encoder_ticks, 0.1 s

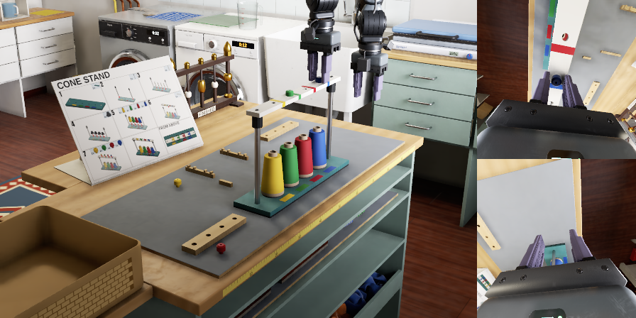R joints 62 77 -123 128 -39 -38 35, 182 -339 187, 0 0 -100, -100 0 0, 51. L joints 85 -18 -114 102 -69 -9 119, 222 -119 282, 0 0 -100, 100 0 0, 28. Torso joints 711. Base. Camera -615 1397 742, 55 -75 -37, -81 -59 -1
2758,2919,650,3500,1605,1620,2442,51,3016,1838,748,3205,1267,1943,3407,28,711,0,0,2048

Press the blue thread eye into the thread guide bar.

2758,2919,650,3500,1605,1620,2442,51,3020,1840,754,3210,1263,1946,3410,33,711,0,0,2048
